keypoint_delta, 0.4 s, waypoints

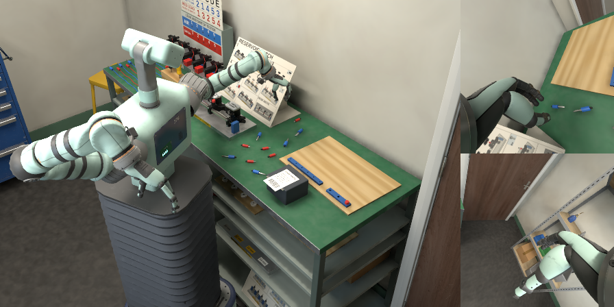R -204 779 854, 0 100 0, 88 0 -47, 81, tips 13 -10 103, 18 89 104, 3 90 105. L 168 1074 1787, -1 100 0, -100 -1 -9, 24, tips 12 -21 105, 20 -58 106, 5 -57 105. Base. Camera 1284, -3 60 80, 100 4 0

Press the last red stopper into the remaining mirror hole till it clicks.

R501501500 L597509382501501500501501497t500501500i500500500m500500500 B500500500
